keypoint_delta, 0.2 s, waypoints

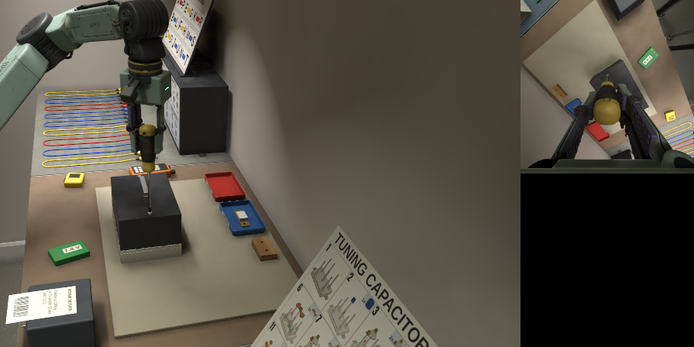R -193 459 1015, 1 100 3, -97 0 26, 31. Base. Camera 750, 3 45 89, 100 -7 0

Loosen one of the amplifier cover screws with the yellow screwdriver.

R502502500487500523504500477 B500500500
